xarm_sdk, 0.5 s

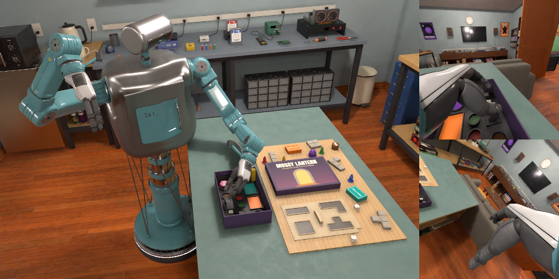R 489 -287 474, 0 0 -100, 100 0 0, 96, tips 15 -12 123, 21 106 124, 4 106 125. L 596 102 82, 2 -71 -71, -95 21 -24, 29, tips 15 -16 125, 15 -78 125, 6 -43 75. Base. Camera 1437 -329 958, -76 33 -56, 44 90 -6
right.set_servo_cartesian([489.2, -286.9, 474.1, -180.0, -0.1, 90.1])
right.set_gripper_position(850)
right.move_thumb(15.0, -12.0, 123.1)
right.move_index(21.2, 105.6, 124.3)
right.move_middle(4.0, 106.3, 125.3)
left.set_servo_cartesian([595.6, 102.4, 82.4, -160.9, -41.7, -115.5])
left.set_gripper_position(259)
left.move_thumb(14.7, -16.4, 124.6)
left.move_index(14.9, -78.0, 125.4)
left.move_middle(6.4, -43.2, 74.6)
base.move(0.0, 0.0, 0.0)

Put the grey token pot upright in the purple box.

right.set_servo_cartesian([489.1, -286.8, 474.2, -180.0, -0.1, 90.1])
left.set_servo_cartesian([595.9, 102.8, 64.1, -159.9, -42.9, -116.2])
left.set_gripper_position(261)
left.move_thumb(14.8, -16.1, 124.6)
left.move_index(14.9, -78.1, 125.4)
left.move_middle(6.3, -43.6, 74.5)
base.move(0.1, -0.1, 0.0)
